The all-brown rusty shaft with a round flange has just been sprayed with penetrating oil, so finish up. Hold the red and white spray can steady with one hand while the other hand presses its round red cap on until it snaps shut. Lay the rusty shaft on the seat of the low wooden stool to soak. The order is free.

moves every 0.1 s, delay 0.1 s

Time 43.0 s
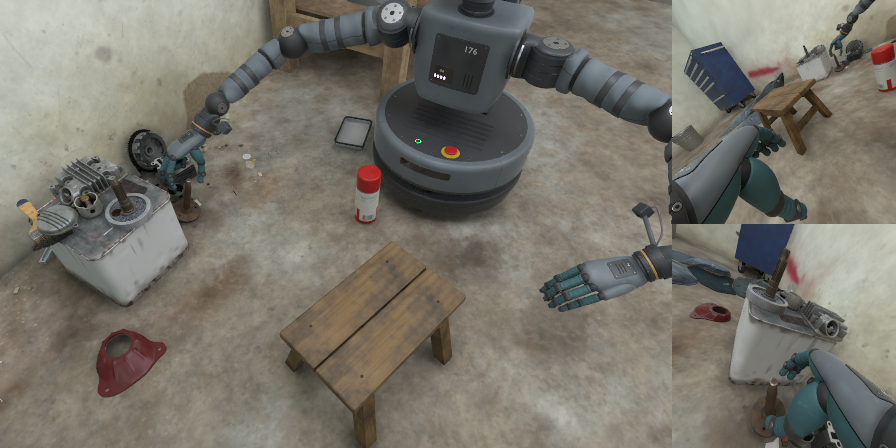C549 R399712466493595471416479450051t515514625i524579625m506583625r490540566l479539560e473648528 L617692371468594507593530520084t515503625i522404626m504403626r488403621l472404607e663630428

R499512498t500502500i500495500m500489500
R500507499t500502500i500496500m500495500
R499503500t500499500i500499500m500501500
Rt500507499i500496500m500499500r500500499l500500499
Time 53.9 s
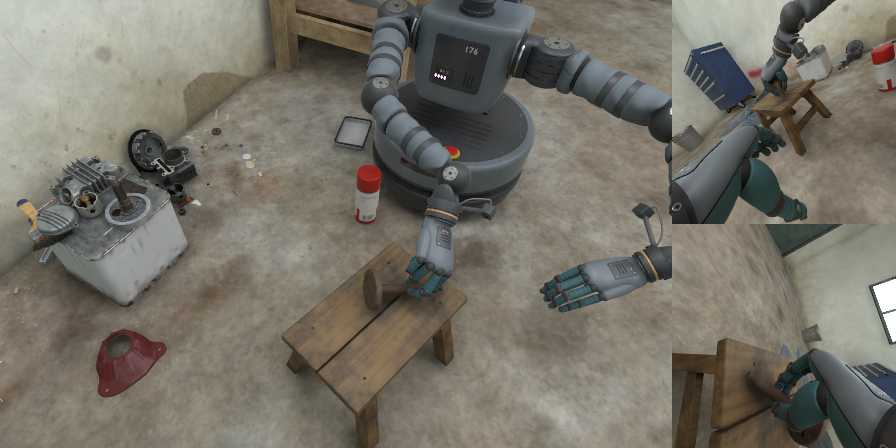C549 R539683367453586480510483402012t514529624i523557626m507557624r490543556l478542551e524636458 L617692371468594507593530520084t515503625i522404626m504403626r488403621l472404607e663630428

Rt502511497i500496498m499496499
Rt500499500i500501500m499500500
Rm500501500
Rt500499500i499502500m501502500
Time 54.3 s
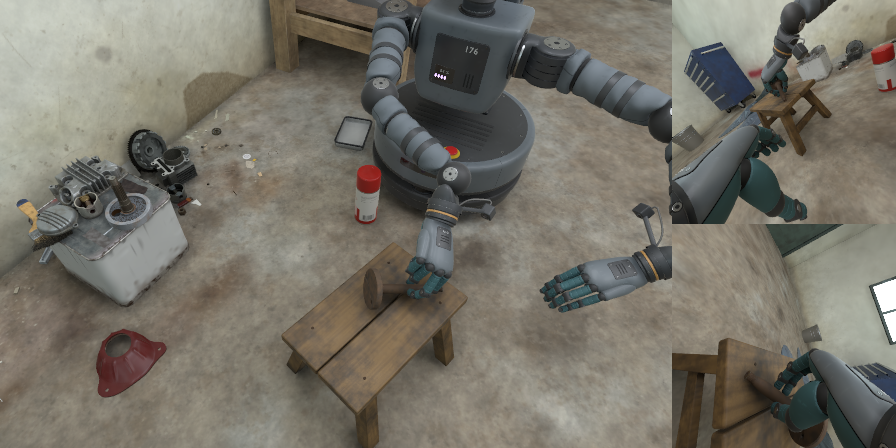C549 R539683367453586480510483402016t514526625i523558625m506557624r490543556l478542551e524636458 L617692371468594507593530521084t515503625i522404626m504403626r488403621l472404607e663630428

Rt500499500i499502500m501503500 L500499501
Rt500497499i500504500m500504500
Rt500495499i500509500m500508500r500498504l500498504
Rt500498500i501508500m499507501l500499503
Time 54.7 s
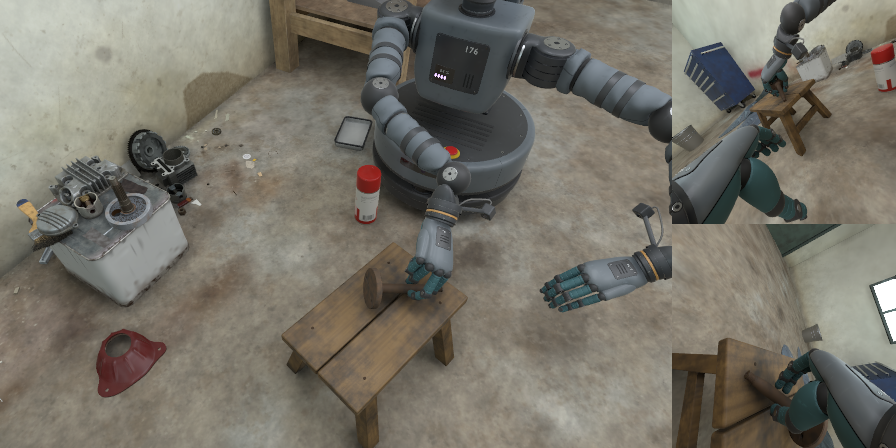C549 R539683367453586480510483402023t514524624i523562625m507562624r490543556l478541552e524636458 L617692371468594507593530520084t515503625i522404626m504403626r488403621l472404607e664630428

Rt501501500r500498507l501498506
Rt501502500i501503500m499504501r500500504
R500497501t501496500i500507500m500508500r500500503l500500503
R501494501t500493500i500509500m500509500r500500502l500500502
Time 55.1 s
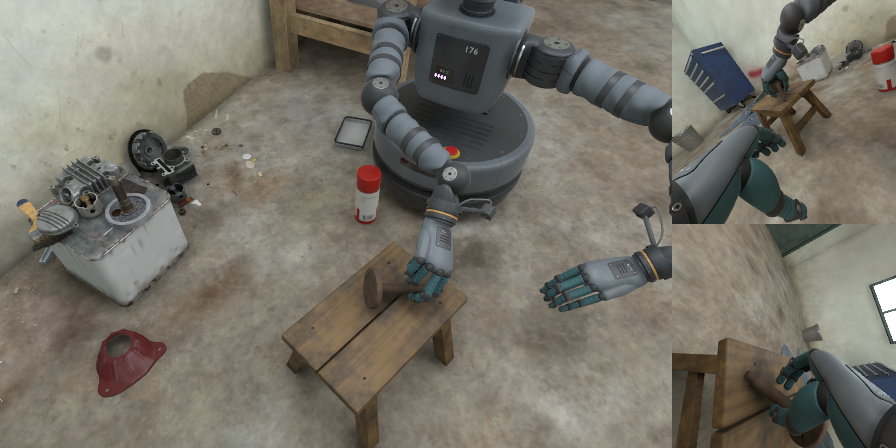C549 R539683367453586480510483402031t515524624i524569625m506570625r490541563l479539557e524636458 L617692371468594507593530520084t515503625i522404626m504403626r488403621l472404607e664630428

R501487502i500507500r500500502l500500502
R503479505t500499500i500501500m500501500r500500502
R504469508t500496500i500503500m500504500r500500502
R505461511t500493500i500506500m500507500
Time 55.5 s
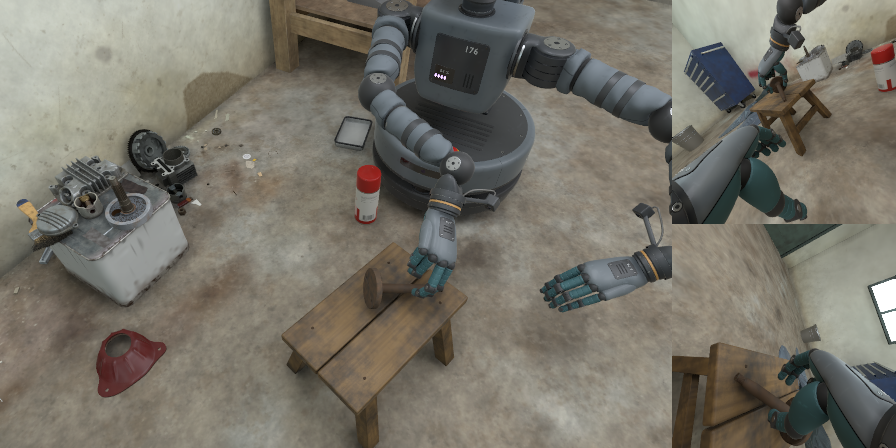C549 R540674369453586480510483402042t515518624i524575625m506576625r490541565l478539559e521632458 L617692371468594507593530520084t515503625i522404626m504403626r488403621l472404607e664630428

R504460512i500507500r500499501
R504464512t500496500
R502472510e496482502
R502481508e498487501
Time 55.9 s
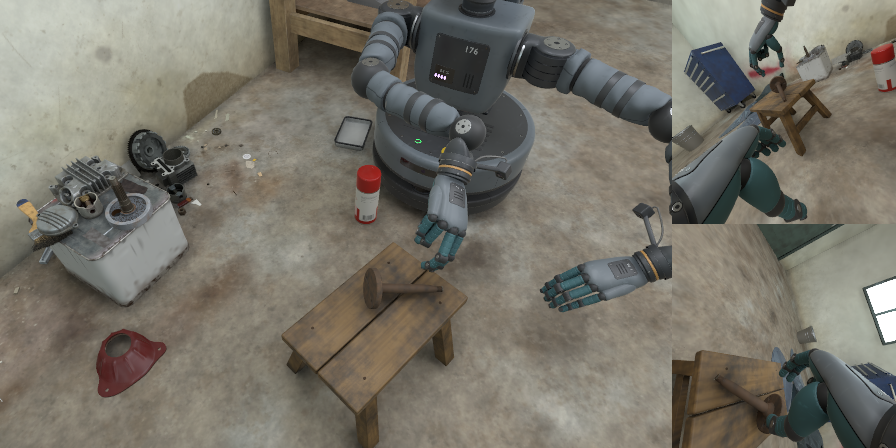C549 R542658374453586480510483402056t515511624i524582625m506582625r490540566l478539559e518623459 L617692371468594507593530520084t515503625i522404626m504403626r488403621l472404607e664630428

R500489505
hold
hold
hold
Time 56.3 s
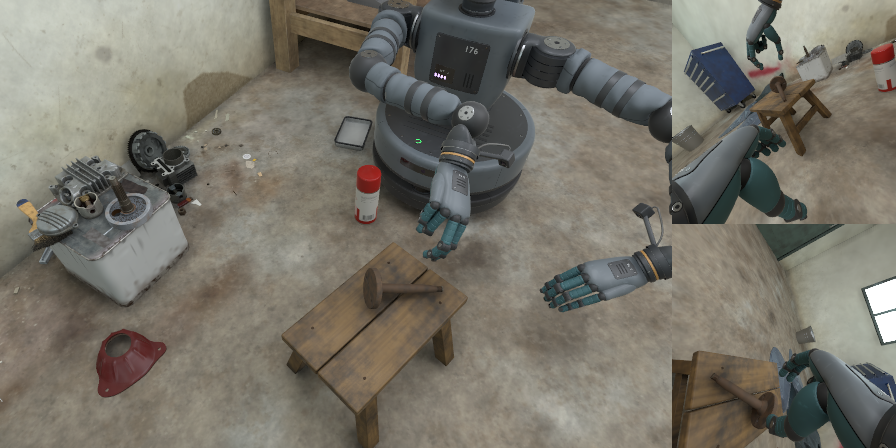C549 R542656375453586480510483402056t515511624i524582625m506583625r490540566l478539559e517622459 L617692371468594507593530520084t515503625i522404626m504403626r488403621l472404607e663629428

hold
hold
hold
hold
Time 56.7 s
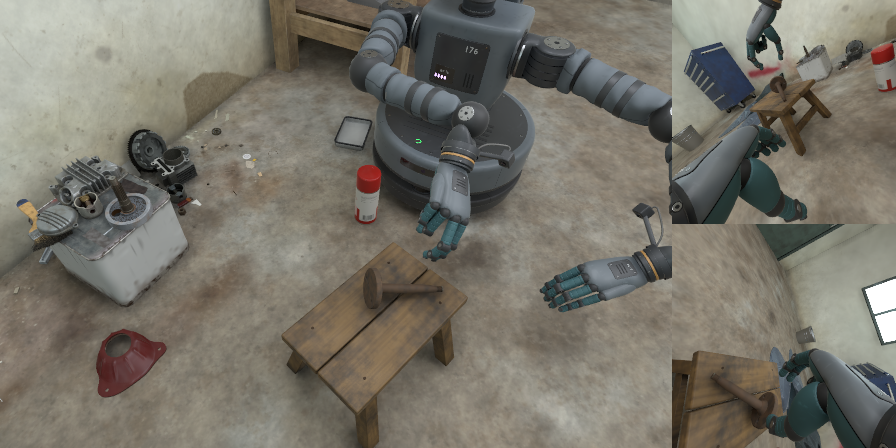C549 R542656375453586480510483402056t515511624i524582625m506583625r490540566l478539559e517622459 L617692371468594507593530520084t515503625i522404626m504403626r488403621l472404607e663629428

hold
hold
hold
hold
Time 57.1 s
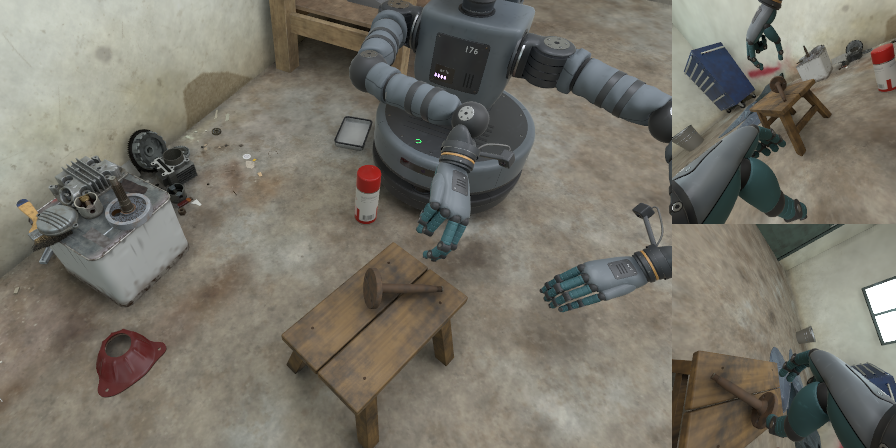C549 R542656375453586480510483402056t515511624i524582625m506583625r490540566l478539559e517622459 L617692371468594507593530520084t515503625i522404626m504403626r488403621l472404607e663629428

done
